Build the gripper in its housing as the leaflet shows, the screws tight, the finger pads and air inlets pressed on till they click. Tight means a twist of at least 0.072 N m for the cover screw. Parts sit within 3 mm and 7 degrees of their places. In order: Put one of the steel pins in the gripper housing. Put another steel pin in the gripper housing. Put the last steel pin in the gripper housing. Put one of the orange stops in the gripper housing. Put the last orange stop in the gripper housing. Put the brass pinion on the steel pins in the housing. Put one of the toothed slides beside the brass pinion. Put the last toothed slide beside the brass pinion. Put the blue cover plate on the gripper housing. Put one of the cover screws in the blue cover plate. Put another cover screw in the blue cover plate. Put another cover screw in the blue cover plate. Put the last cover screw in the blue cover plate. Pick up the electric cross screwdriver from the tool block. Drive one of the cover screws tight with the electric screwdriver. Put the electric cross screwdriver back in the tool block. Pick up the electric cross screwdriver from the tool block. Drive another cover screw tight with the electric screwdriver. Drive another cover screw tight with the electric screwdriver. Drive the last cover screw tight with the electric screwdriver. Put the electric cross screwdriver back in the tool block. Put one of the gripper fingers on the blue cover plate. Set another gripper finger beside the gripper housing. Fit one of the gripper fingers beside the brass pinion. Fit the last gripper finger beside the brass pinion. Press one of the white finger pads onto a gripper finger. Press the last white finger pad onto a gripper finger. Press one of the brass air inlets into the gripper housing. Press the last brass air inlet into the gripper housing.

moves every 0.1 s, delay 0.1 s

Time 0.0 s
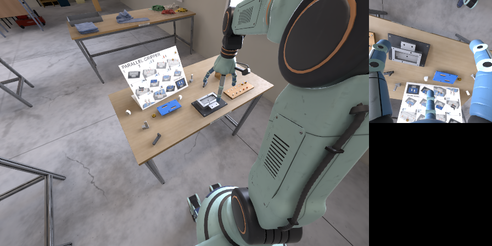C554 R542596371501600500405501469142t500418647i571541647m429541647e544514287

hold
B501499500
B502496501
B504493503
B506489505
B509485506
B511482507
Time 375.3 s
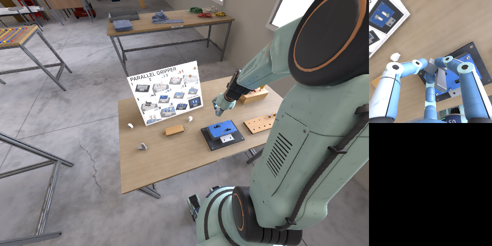C554 R548632363495595531559528424018t500485645i516509646m484508646e545512282

R501500469499528500500
R501504480499519500500
R501506490499510500500i490497496
R500506496499505500500
R500504498
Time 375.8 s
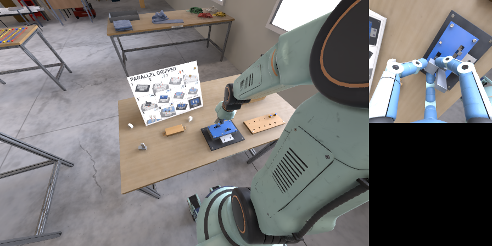C554 R549634353505595531533528410018t500485645i516509646m484509646e544509275

hold
Ri490498496m510498496
Rt500501500
R501502501498500500500
R502507502496500501500
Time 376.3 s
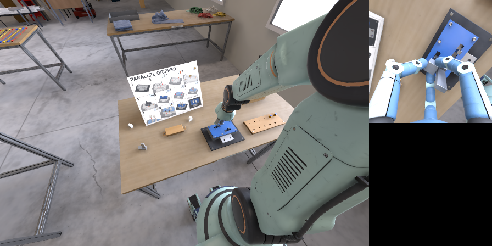C554 R549635353505596529532526409018t500485645i516509646m484509646e544510277

R503513503495501501500
R504516503496501501500
R503517502497501501500
R501516501
R500514500
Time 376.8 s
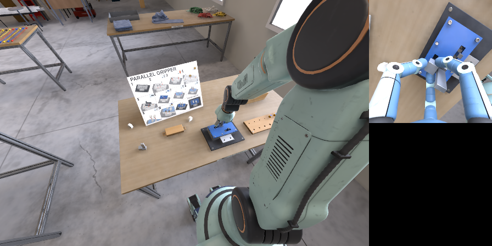C554 R550643354503597523530521407018t500485646i516509646m484509646e545513286

R500512499
R500510500
R500511500m508499497
R500509500t500503498i492497496m507497497
hold
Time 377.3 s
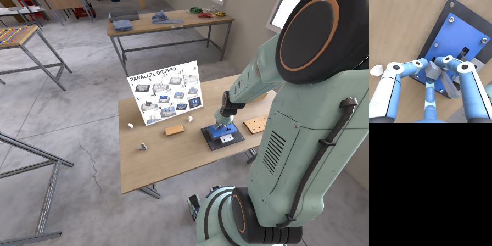C554 R550648353503597523530521407016t500486645i516508646m484507645e545515291

Rm507498498
hold
hold
hold
hold
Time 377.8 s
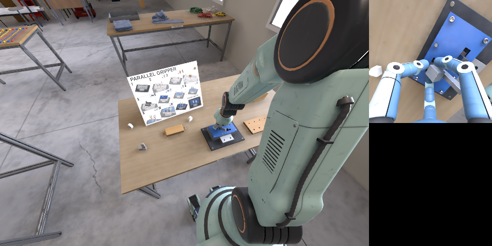C554 R550649353503597523530521407015t500488644i515507645m484507645e545515291

Ri493498498
Rt500497501i500501500m502500499
Rt500489502i509506502m493505501
Rt500481503i517510503m485509502
Rt500482502i517510503m485510502
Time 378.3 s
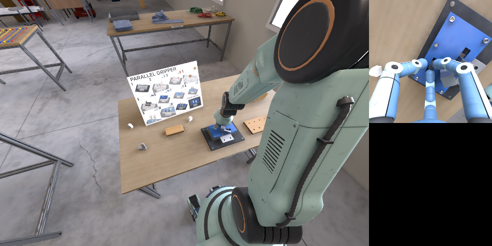C554 R550649353503597523530521407024t500478646i517510644m483510645e545515291

hold
hold
Rt500499500
hold
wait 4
R500495500
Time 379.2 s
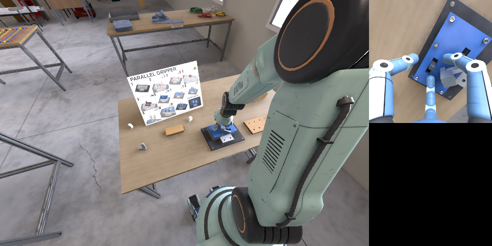C554 R550649353503597523530521407049t500467646i528517646m472517646e545515291

R500488500
R500482500
R500477500
R500474500
R500474500500499500500
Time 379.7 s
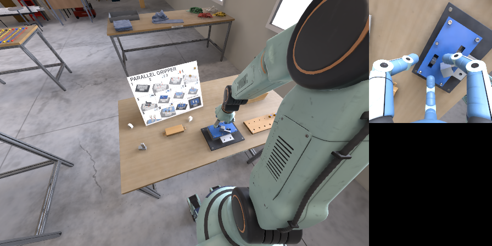C554 R550638353504597523530521407049t500467646i528517646m472517646e545512282

R494480499499493500500
R486487496499484500500
R478493494499474500500
R471497492498465500500
R467498491498461499500
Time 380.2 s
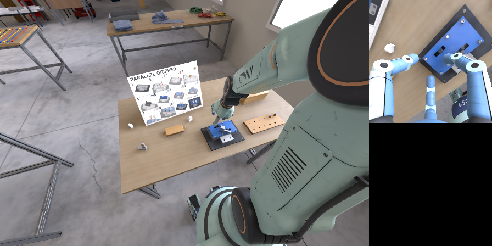C554 R541631351496598521563519425049t500467646i528517646m472517646e544510276

R466499491498460499500
R466500490497459500500
R466501490498459499500
R466501491499459499500
R465501491498459499500
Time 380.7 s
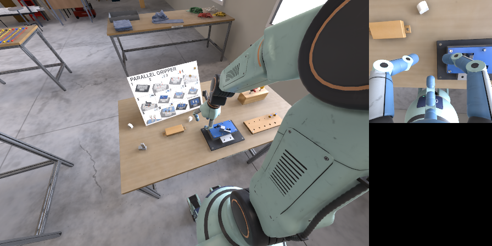C554 R522631345486599510598515491049t500467646i528517646m472517646e541510277

R465502490498460499500
R465502490499460499500
R465502490500459499500
R465502490500459498500
R465502491501459498500
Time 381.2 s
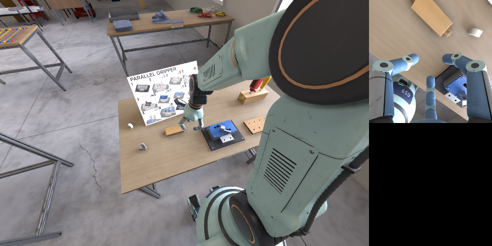C554 R502632340488599497577511563049t500467646i528517646m472517646e535512282

R465503490501460499500
R465503490501460499500
R465503490501460499500
R465503490501460499500
R466504489501460499500
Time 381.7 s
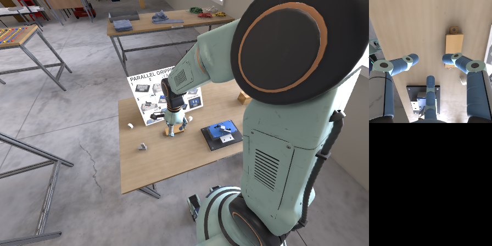C554 R485634335495600493518508598049t500467646i528517646m472517646e528515285

R466504490502460500500
R465504490502460501500
R465505489502460501500
R466505489502461501500
R466505490502460501500
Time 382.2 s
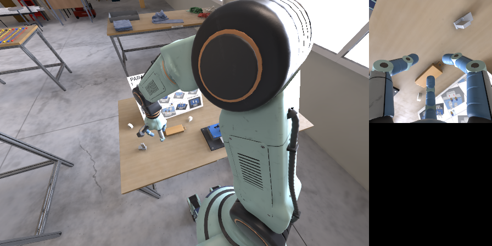C554 R464636329501600495438504578049t500467646i528517646m472517646e515520287

R466507490502460501500
R466508489502460502500
R466508489501460502500
R469510491501463502500
R473512492501468502500
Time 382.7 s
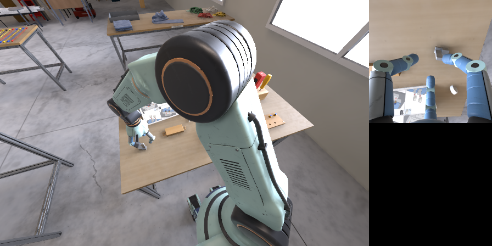C554 R447640324501600499402502520049t500467646i528517646m472517646e506525287

R482513494501478502500
R490514497501489501500
R497510499500496501500
hold
hold
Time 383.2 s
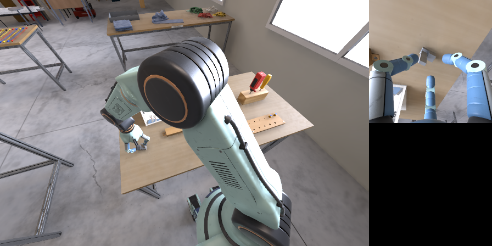C554 R440646322499600500400499491049t500467646i528517646m472517646e499530288

hold
hold
R501506504500500499500
R501512507
R501522506
R500529502
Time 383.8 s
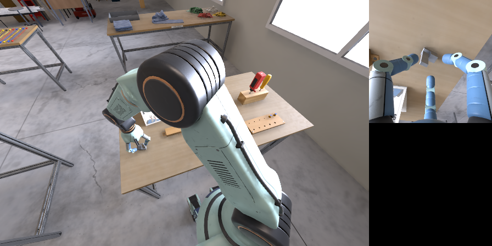C554 R440649323500600500400500491049t500467646i528517646m472517646e498531290

R500526500
R500518500
R500509500
hold
hold
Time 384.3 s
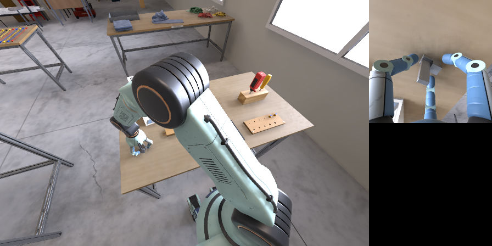C554 R440660324500600500400500491049t500467646i528517646m472517646e494537293

hold
Ri489493502m511493502
hold
Ri489493502m511493502
Ri486492498m513492498
hold
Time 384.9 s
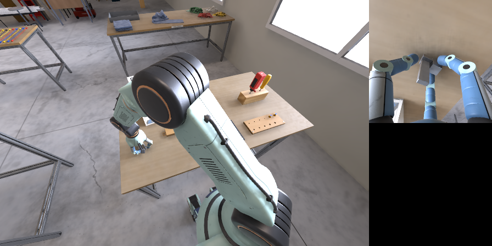C554 R440660324500600500400500492035t500467646i519511649m481511649e494537293

Ri488494497m511494497
Ri483493494m517493494
Ri481494493m520494493
Rm519496493
Ri482497493
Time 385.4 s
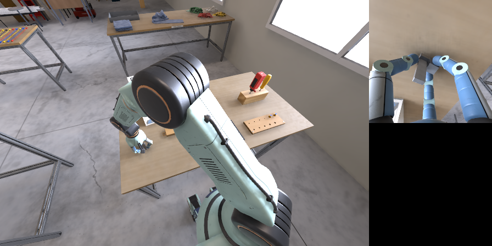C554 R440660324500600500400500492027t500467646i515504649m485504649e494537293

Rm519498493
hold
R500500500
R500495500
R500489500
R500479500
R502472500500502500500
R511474502500511500500
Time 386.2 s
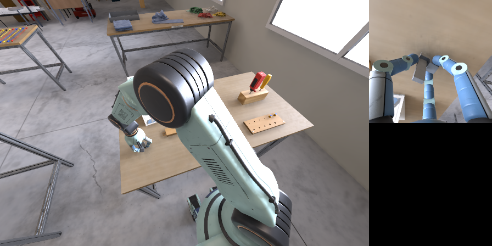C554 R440653324500600500400500492027t500467646i515504650m485504650e497532290

R521482504500522499500
R530486506500531499500
R536487508499537500500
R538489508499540500500
R539491507500541499500
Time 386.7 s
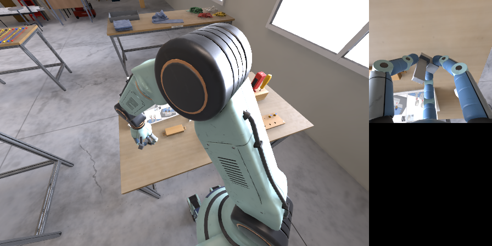C554 R455644327500600500410500544027t500467646i515504650m485504650e510523288

R538491507500540499500
R538492508500540500500
R539493508500541500500
R539493508500541499500
R538493508499540499500
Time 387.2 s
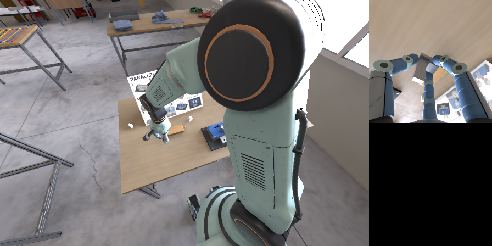C554 R477639331499600500467500595027t500467647i515504650m485504650e523517285

R538493507499540499500
R539493508500541499500
R539494508500540499500
R539495508500541499500
R539494508500541499500
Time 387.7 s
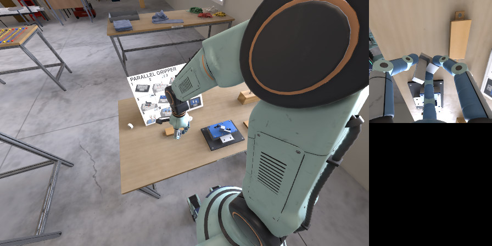C554 R498636335499600500543501590027t500467646i515504650m485504650e533513281

R538494508500540499500
R538495507500540499500
R538495507500541499500
R539495508500540499500
R539495508500540499500
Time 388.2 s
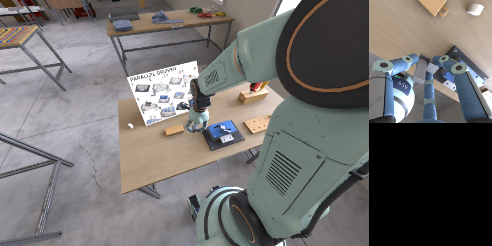C554 R518633338499600500592501540027t500467646i515504650m485504650e538511278

R539495508500541499500
R538495508500540499500
R538495508500540499500
R539496508500541499500
R539496508500540499500
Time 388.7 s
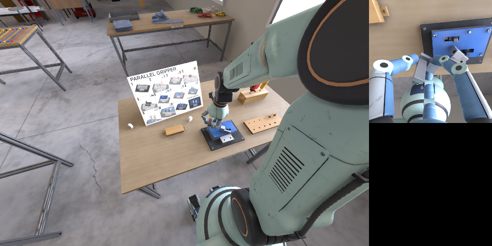C554 R539630342499600500593500464027t500467646i515504650m485504650e543510277

R538496508500539499500
R536496507500538499500
R531497506500533499500
R524498505500525499500
R515503503500516499500
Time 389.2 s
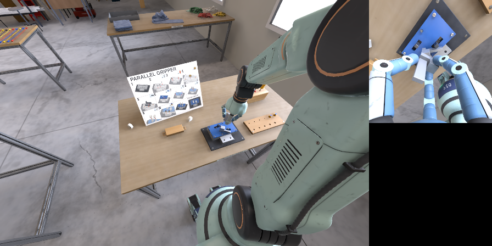C554 R560628346500600500542500409027t500467646i515504650m485504650e547511280

R507509502500507499500
R502514501500502500500
R500515500
R500510500
R500503500
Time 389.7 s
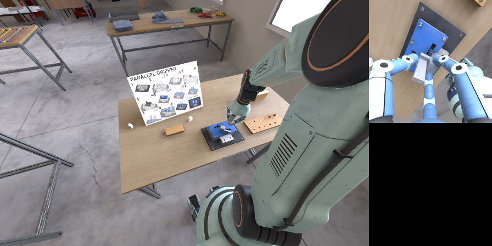C554 R563634347500600500531500405027t500467646i515504650m485504650e549513285

hold
hold
R499499505
R498499512
R496503524
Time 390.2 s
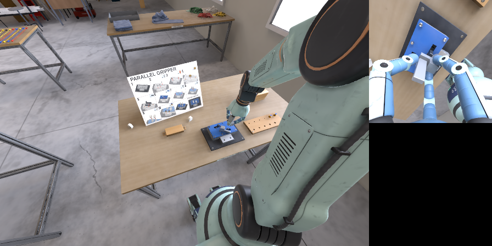C554 R563634348500600500532500405027t500467646i515504650m485504650e549513285

R495508534
R494514540
R494519542501500501500
R494523541
R494527538501500501500
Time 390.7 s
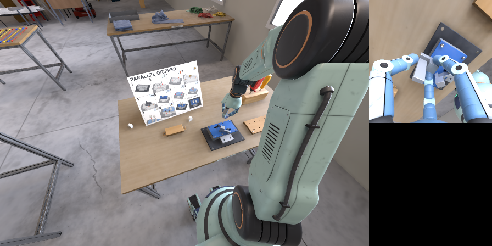C554 R561640366500600500532500405027t500467646i515504650m485504650e550521301

R496531530
R497532521
R498525511
R499516503
R500507500
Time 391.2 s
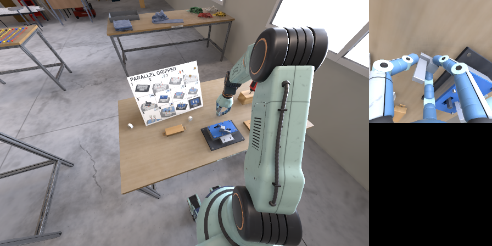C554 R559655380499600500532500405027t500467647i515504650m485504650e550534316

hold
hold
R500503500501501501500
R500505500
R501505499
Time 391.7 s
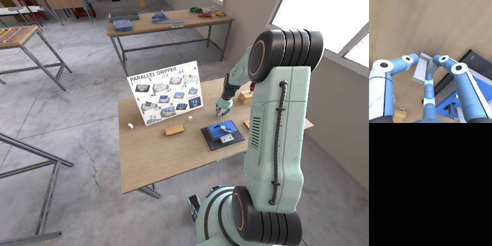C554 R559658380498600501531502405027t500467647i515504650m485504650e551535318

R500505499
R500503500
hold
hold
R500500500
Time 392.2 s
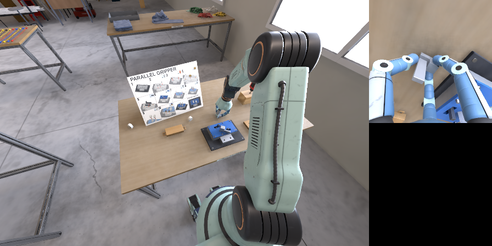C554 R559660380498600501531502405027t500467647i515504650m485504650e551536318

Ri487496495m513496495
Ri495499499m505499499
R500499500t500499500i501501500m499501500
R500493500t500497500i503502500m497502500
R500486500t500494500i504503499m496503499
R500479500t500489500i517513496m483513496
R500475500t500494500i514512497m486512497
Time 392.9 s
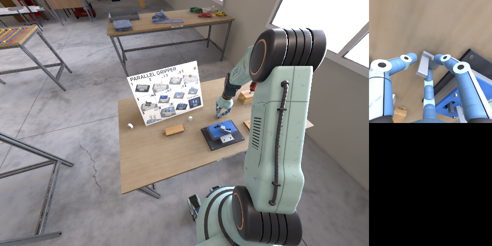C554 R559654380498600501531502405039t500461647i521507649m479508649e551533316

R500473500t500501500i509509498m490509498
R500474500t500507500i502504499m498504499
R500477500t500509500m501501499
R500483500i499500500
R500491500i499500500
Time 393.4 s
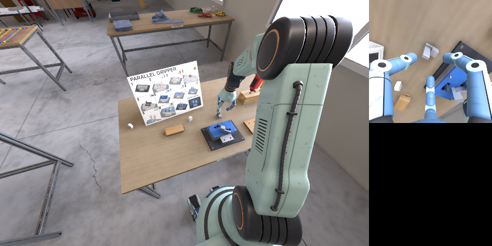C554 R559641380498600501531502405051t500466647i529517647m471517647e550528310

hold
hold
hold
Rt500519500i497498500m503498500
Rt500526495
Rt500534484i498499500
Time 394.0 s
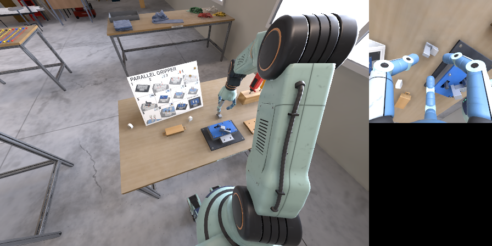C554 R559640380498600501531502405048t500470647i528516647m471516646e550527309

Rt500536472
Rt500530472
Rt500523476
Rt500514483
Rt500507487
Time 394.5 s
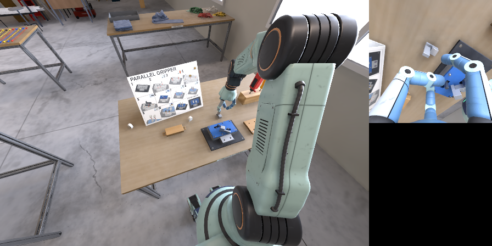C554 R559640380498600501531502405040t500524613i526515647m474515646e550527309

hold
Rt500501495
Rt500500497
hold
Ri497498500m503498500
hold
Ri497498500m503499500
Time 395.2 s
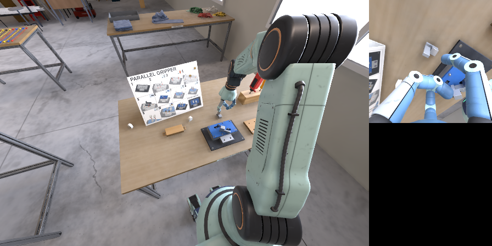C554 R559640380498600501531502405042t500528601i526515647m474515646e550527309

Rt500500501
hold
Rt500500501
Rt500500501
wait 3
R500494499500498501500
R501488497499494501500
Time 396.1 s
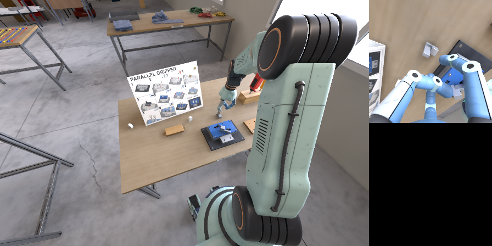C554 R559640380498600501531502405038t500528602i523513647m477513646e550527309

R502487493499488502500
R502489490499483504500
R502491488498479505500
R502493487499476505500
R502495486500475505500
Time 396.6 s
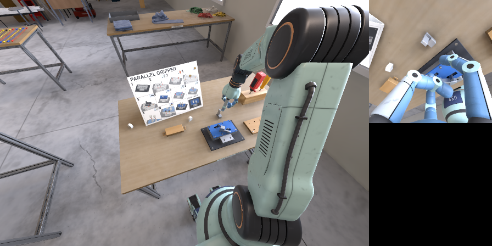C554 R560634374491600497562504421038t500528602i523513647m477514646e552524305

R502496486500476506500
R501498487500476506500
R501499488501476506500
R501498488502476507500
R501498488503477507500
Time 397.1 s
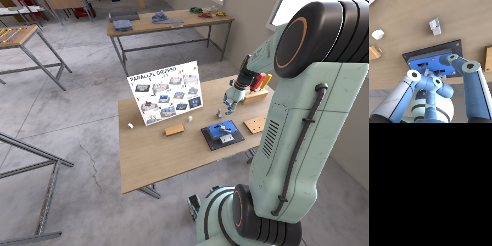C554 R560632367481598493589514457038t500528602i523513647m477514646e554522302

R500499489504477507500
R500499489504477508500
R500499489504477508500
R500499489505477508500
R499499489507476508500
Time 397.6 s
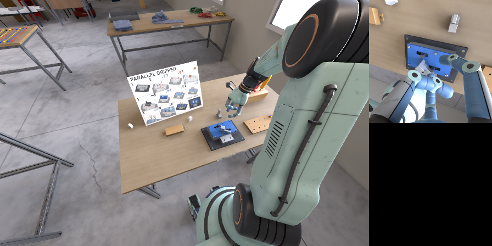C554 R560631361472596491596528496038t500528602i523513647m477514646e555521300

R500499490508477508500
R499500490508477508500
R499500490509477508500
R499499491510478508500
R499499491510478508500
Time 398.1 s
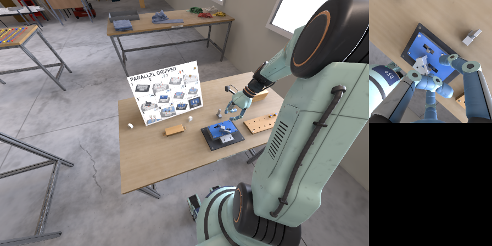C554 R559631355462592491582538542038t500528602i523513647m477514646e557520298

R499499491510478507500
R499500492511479507500
R498499493512479507500
R499499493512480507500
R499500493513481507500
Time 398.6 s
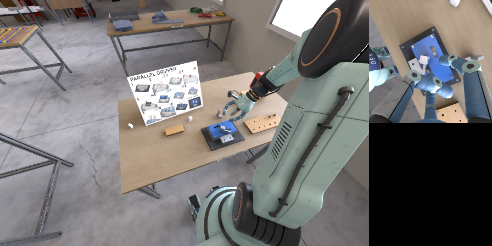C554 R558630351452587493548533581038t500528602i523513647m477514646e559519296

R499500494513482506500
R499499495512484505500
R498499495512485505500
R499500496512485505500
R500500496512486504500
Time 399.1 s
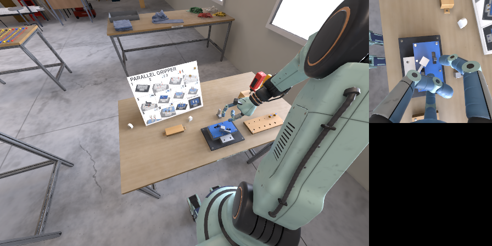C554 R557630348445583497520516597038t500528602i523513647m477514646e560518295

R499500496512487504500
R499500496512487503500
R499500497512488503500
R499500497512488503500
R500500497511489503500
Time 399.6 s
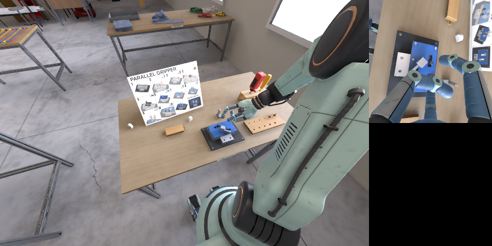C554 R556630346439579502493491599038t500528602i523513647m477514646e562518294

R500500498511489502500
R499501498512489502500
R499501498513489502500
R500500498513489502500
R500501497513489502500
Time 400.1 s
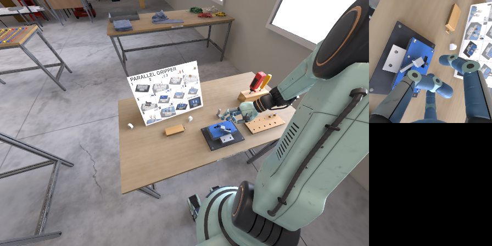C554 R556630345435575507473468591038t500528602i523513647m477514646e563518293

R500501498514489502500
R500501498515489501500
R500502498516489500500
R501503498517488500500
R501503498518488500500
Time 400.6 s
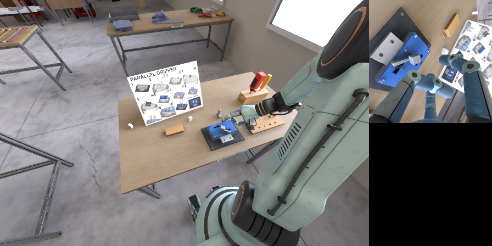C554 R555631344432572514457446572038t500528602i523513647m477514646e564518293

R501503498517489500500
R500502499510493500500
R500501500503497500500
hold
hold
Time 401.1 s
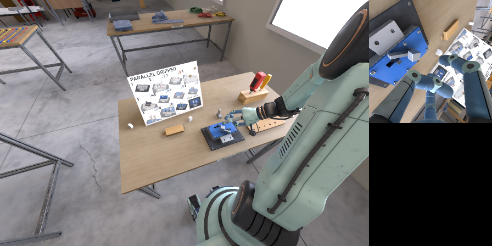C554 R556632344429568518449433554038t500528602i523513647m477514646e566519294

R500503499509495499500
R501507499518490498500
R501511499519489498500
R501513499516491498500
R501515499510494499500
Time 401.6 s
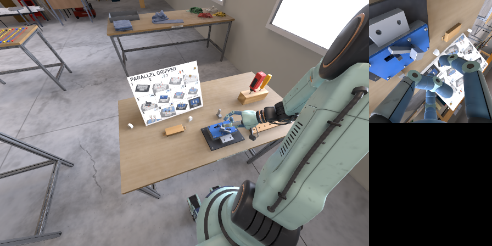C554 R556636344428565525441424526038t500528602i523513647m477514646e569521296

R501515500505497499500
R500510500
hold
hold
hold
